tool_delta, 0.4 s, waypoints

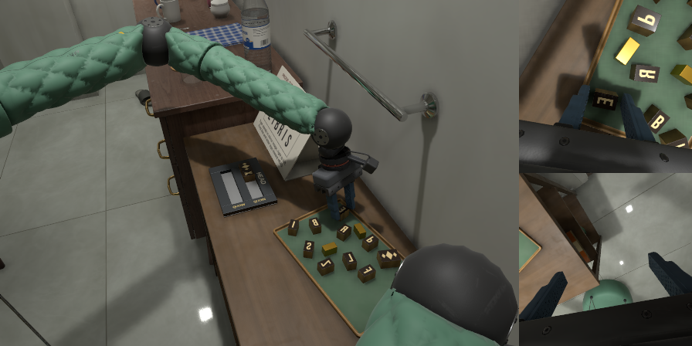R 129 493 176, 0 100 0, 0 0 -100, 110. L 151 680 676, 15 97 -19, -77 0 -64, 43. Camera 711, -4 64 77, 100 7 0

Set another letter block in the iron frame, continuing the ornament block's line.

R500500500500500500500 L500500500500500500472
